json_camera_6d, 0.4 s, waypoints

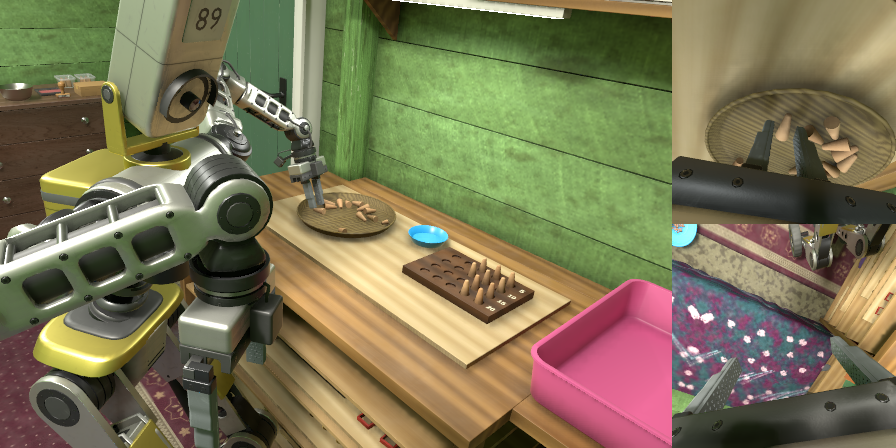R -102 166 523, -6 90 43, 23 -41 88, 110. L -56 -61 1479, 23 95 22, 59 -32 74, 25. Base. Camera 636, 6 -90 -43
{"right": {"position": [-0.102, 0.166, 0.523], "rotation": [-0.971, -0.154, 0.184, 0.232, -0.410, 0.882], "gripper": 0.110}, "left": {"position": [-0.056, -0.061, 1.479], "rotation": [-0.774, 0.040, 0.632, 0.589, -0.319, 0.742], "gripper": 0.025}, "base": [0.000, 0.000, 0.000]}

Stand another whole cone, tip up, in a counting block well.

{"right": {"position": [-0.102, 0.166, 0.523], "rotation": [-0.971, -0.154, 0.184, 0.232, -0.410, 0.882], "gripper": 0.110}, "left": {"position": [-0.053, -0.048, 1.483], "rotation": [-0.767, 0.037, 0.641, 0.598, -0.322, 0.734], "gripper": 0.025}, "base": [0.000, 0.000, 0.000]}
